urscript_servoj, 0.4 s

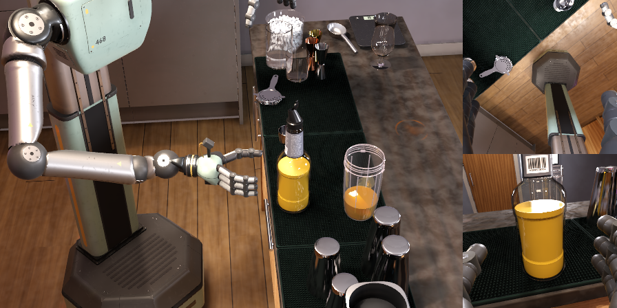R joints 50 40 -90 100 32 -14 145, 664 -15 121, 81 59 -1, 59 -81 1, 113, tips 0 -66 145, 23 65 146, 0 65 146, -23 65 146. L joints 154 21 -136 88 -84 57 -135, 514 221 431, 0 0 -100, 0 -100 0, 126, tips 0 76 145, 23 -74 147, 0 -74 147, -23 -74 147. Torso joints 832. Camera 1605 -1044 1323, -54 55 -64, 73 68 -4
servoj([0.8794, 0.6970, -1.5768, 1.7369, 0.5585, -0.2502, 2.5299]) # right
rq_move(26) # right
set_thumb([0.000, -0.066, 0.145]) # right
set_index([0.023, 0.065, 0.146]) # right
set_middle([0.000, 0.065, 0.146]) # right
set_ring([-0.023, 0.065, 0.146]) # right
servoj([2.6913, 0.3668, -2.3744, 1.5299, -1.4631, 1.0034, -2.3646]) # left
rq_move(0) # left
set_thumb([0.000, 0.076, 0.145]) # left
set_index([0.023, -0.074, 0.147]) # left
set_middle([0.000, -0.074, 0.147]) # left
set_ring([-0.023, -0.074, 0.147]) # left
set_torso([0.832])

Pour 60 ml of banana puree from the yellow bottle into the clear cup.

servoj([0.8809, 0.7345, -1.5845, 1.7883, 0.5687, -0.2576, 2.5217]) # right
rq_move(24) # right
servoj([2.6916, 0.3651, -2.3753, 1.5280, -1.4639, 1.0044, -2.3661]) # left
